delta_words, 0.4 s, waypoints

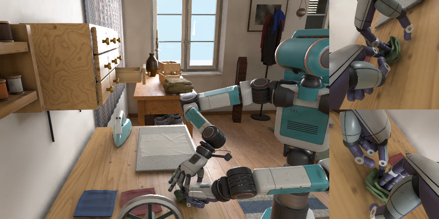R 94 547 699, -11 99 -8, -80 -13 -58, 37, tips 16 15 122, 21 68 123, 4 67 123, -14 120 112, -32 109 94. L 107 556 611, -20 98 4, 72 18 -67, 0, tips 33 -78 94, 29 -111 116, 5 -29 74, -8 -26 69, -19 -28 64. Camera 570, 0 31 95, 100 0 0

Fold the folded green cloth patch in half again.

R down 2 away 1 tipaway 0 close 1t500500500i500499500m500500500r500500500l500500500 L left 1 down 10 away 2t500500500i500500500m500500500r500500501l501499500
